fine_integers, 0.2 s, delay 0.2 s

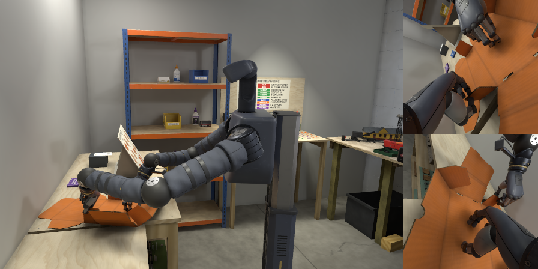R 528 1 19, 11 -1 -99, 47 88 5, 44, tips 15 17 124, 24 76 126, 6 77 125, -10 40 66, -21 39 59. L 681 134 52, 37 1 -93, -4 100 0, 0, tips 18 -37 106, 19 -52 108, 6 -44 73, -10 -40 65, -22 -39 59. Base. Camera 145 1227 607, 7 -98 -20, -100 -7 1
52781,117,1886,7435,29357,276,4400,1474,1741,12406,2388,7607,12571,626,7677,12506,-964,4045,6601,-2108,3871,5947,68135,13355,5222,-566,27630,68,0,1772,-3727,10601,1895,-5249,10790,619,-4358,7331,-975,-4007,6519,-2156,-3929,5896,0,0,0

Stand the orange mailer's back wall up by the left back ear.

52680,-319,170,7484,29402,356,5310,1799,892,12507,2393,7672,12568,629,7663,12503,-965,4043,6605,-2059,3884,5870,66065,12815,6497,522,27318,-62,0,2098,-6009,9035,2407,-3139,9051,622,-4366,6920,-972,-4002,6104,-2022,-3971,5487,-1,0,0
